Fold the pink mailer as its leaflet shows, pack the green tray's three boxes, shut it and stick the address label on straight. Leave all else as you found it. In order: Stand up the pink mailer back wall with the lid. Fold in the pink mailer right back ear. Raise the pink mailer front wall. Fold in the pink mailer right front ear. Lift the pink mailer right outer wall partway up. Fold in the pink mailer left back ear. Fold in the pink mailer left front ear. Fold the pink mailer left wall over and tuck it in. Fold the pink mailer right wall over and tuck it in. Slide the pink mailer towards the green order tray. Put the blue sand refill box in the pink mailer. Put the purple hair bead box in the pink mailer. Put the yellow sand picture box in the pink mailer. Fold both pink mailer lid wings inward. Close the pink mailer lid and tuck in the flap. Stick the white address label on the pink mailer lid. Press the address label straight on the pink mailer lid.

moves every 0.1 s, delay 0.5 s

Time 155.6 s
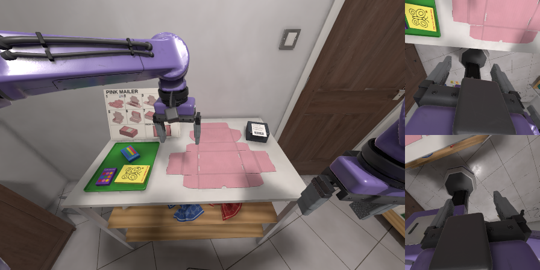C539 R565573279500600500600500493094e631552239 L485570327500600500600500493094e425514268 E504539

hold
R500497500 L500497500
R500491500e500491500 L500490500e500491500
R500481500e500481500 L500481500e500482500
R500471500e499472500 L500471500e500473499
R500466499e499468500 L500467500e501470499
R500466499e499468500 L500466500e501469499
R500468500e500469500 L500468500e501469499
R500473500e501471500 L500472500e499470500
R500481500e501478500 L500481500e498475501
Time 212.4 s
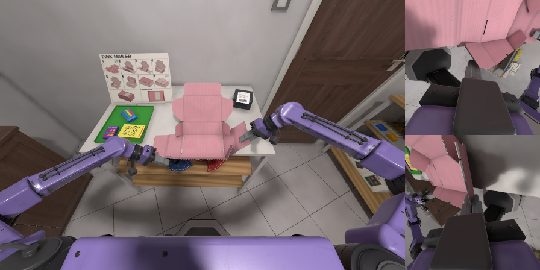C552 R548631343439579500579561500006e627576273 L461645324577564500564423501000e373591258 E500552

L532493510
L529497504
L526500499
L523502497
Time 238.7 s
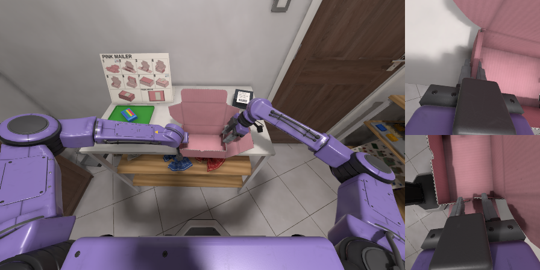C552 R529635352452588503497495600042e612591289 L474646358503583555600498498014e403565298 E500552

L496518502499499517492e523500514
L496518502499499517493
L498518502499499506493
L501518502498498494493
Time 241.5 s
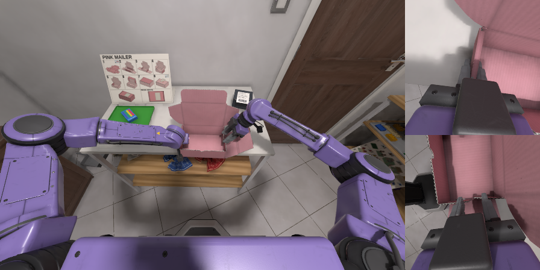C552 R529636352452588503497495600042e612591289 L474648358498583556600504498015e405565300 E500552

hold
hold
hold
hold
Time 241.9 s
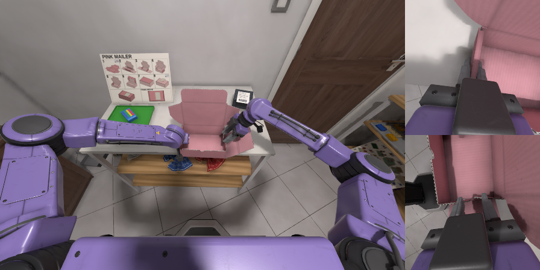C552 R529635351452588502497496600042e612591289 L474648357501584555600501497028e404565299 E500552

hold
L504501501496500501535
L508502501491500502540
L514504501485500502540
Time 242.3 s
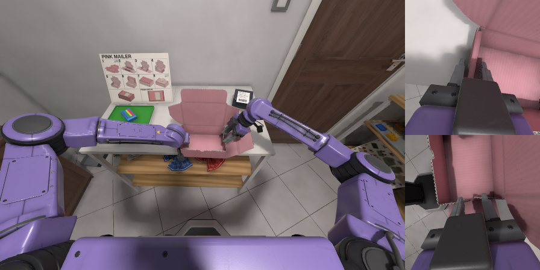C552 R529635351452588502497496600042e612591288 L475647357501584554600500499036e405565299 E500552

L517506500481499503529
L520507499479499502500
R502503501 L519509499479499502500e527507512
R510482499 L514510499484500501500
R519460496498503499493 L509511499
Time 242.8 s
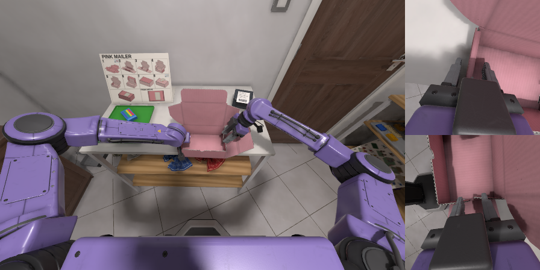C552 R529635351452588502497496600042e612591288 L476647357500586552600500499066e406565300 E500552

R530448492492513500500e519475487 L504510499
R537451488484526502485 L501509498
R537466488476538503500
R533480492470546505492
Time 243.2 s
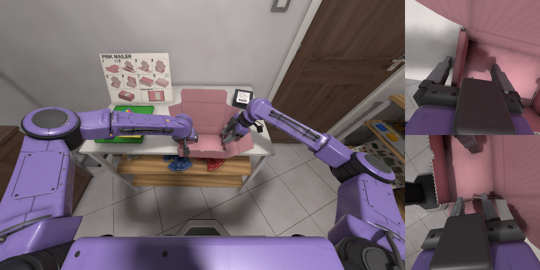C552 R529636351452588502497496600042e612591288 L481649357497594534600503500094e414564303 E500552

R528490494467550505500e515487483
R524495496466552505492e513490484
R523498496466552505500e513495482
R524499496466552507490
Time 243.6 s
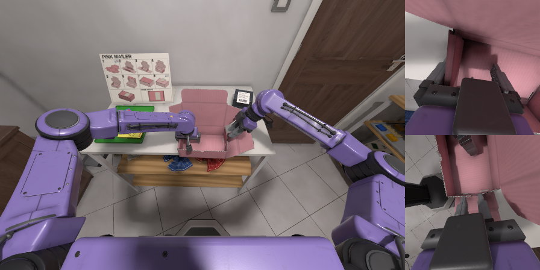C552 R538622349452588502512504599026e619583283 L483651357498596526600502499094e417567305 E500552

R528501497466551509500
R534503497466548514500
R548508498472535524500
R558512499480523532500
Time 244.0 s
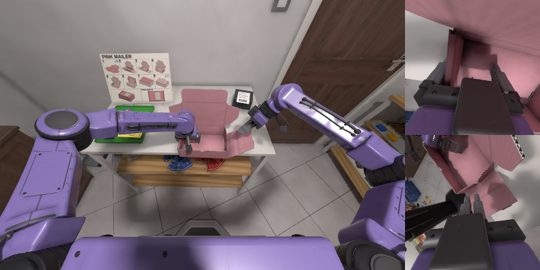C552 R546618346449586499552532579010e623580279 L483651357499597526600501500093e416567304 E500552

R551511501490512529500 L501508499
hold
hold
hold
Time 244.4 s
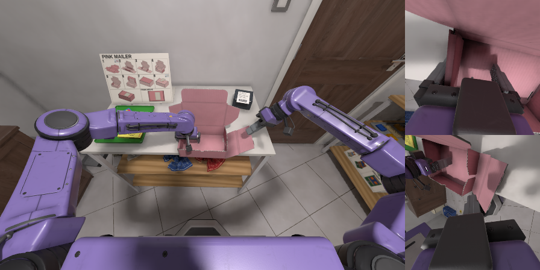C552 R554618345441581499578557526000e627578273 L483651357499597526600501500093e416567304 E500552

hold
hold
R505519507501503513500
R509536514503508525500
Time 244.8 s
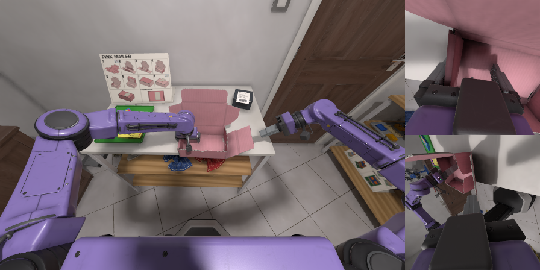C552 R568621345421561501561579500000e631580263 L483651357499597526600502499093e416567305 E500552

R509555518506515531500e496531498
R505560518509520528500
R490549513507518518500
R475531509
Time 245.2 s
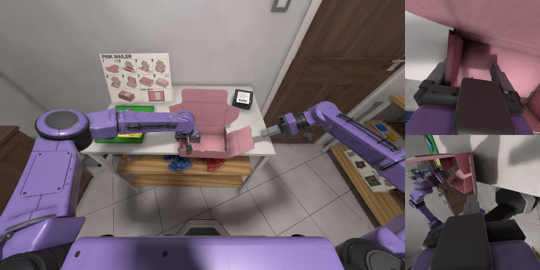C552 R569621345419559501559581500000e631580263 L483651357499597526600501499093e416567305 E500552

R462515506
R456506504
R457497503
R460489503500501500520
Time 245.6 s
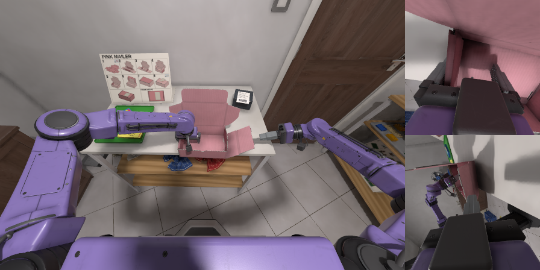C552 R571633349407535512536593498000e630587263 L483651357499597526600501499093e416567304 E500552

R464486503
R467487502500500500531
R467490502500499500500
R467492502500498499510
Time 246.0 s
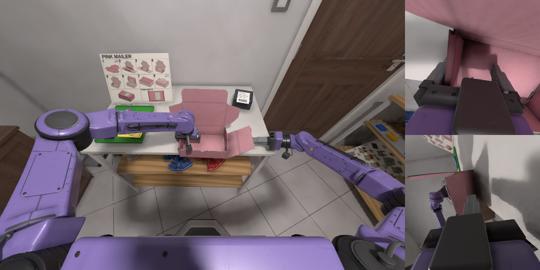C552 R562641351407527523528596499000e629591264 L483651357499597526600501499094e416567305 E500552

R467494502499497498500e493504512
R467495501499497497500
R464493501499497497500
R461492501498497494515
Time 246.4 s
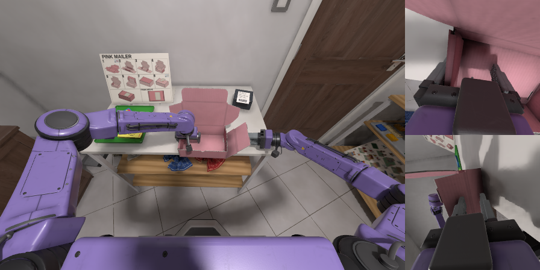C552 R550637351407528524528596499040e628591266 L483651357499597526600501499093e416567305 E500552

R463495498495492480500
R470500496492489463500
R477504497492490454500e477451544
R485507499494495451506e473450542
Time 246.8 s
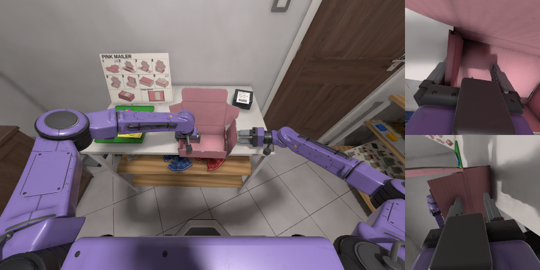C552 R540635352407529521530596499050e626592269 L483651357499597526600501499093e416567305 E500552

R489509502496499455500
R494510503498501459494
R497511503499501462500
R499511503499501465492
